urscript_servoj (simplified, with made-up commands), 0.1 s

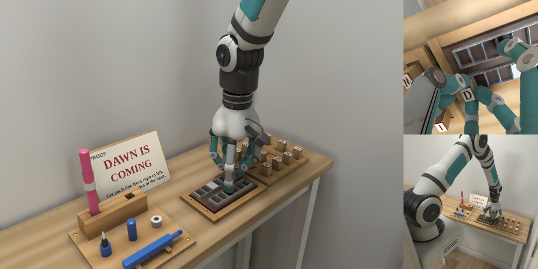R joints -2 53 97 -2 31 -27, 605 13 39, 0 -2 -100, 87 50 -1, 12, tips 0 -15 145, 61 -20 151, 8 9 144, -8 13 145, -27 -9 144. Torso joints 767. Base. Camera 118 361 420, 78 -43 -45, -47 -88 1
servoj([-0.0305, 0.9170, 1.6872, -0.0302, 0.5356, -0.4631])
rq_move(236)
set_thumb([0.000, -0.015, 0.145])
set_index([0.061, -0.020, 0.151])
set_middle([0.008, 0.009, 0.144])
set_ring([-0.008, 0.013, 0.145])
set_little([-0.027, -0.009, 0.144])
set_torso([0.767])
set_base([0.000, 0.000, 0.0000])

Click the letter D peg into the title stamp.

servoj([-0.0296, 0.9157, 1.6912, -0.0297, 0.5337, -0.4644])
rq_move(255)
set_thumb([0.000, 0.008, 0.129])
set_index([0.079, -0.026, 0.147])
set_middle([0.006, 0.009, 0.143])
set_ring([0.005, -0.016, 0.121])
set_base([0.000, 0.000, 0.0002])
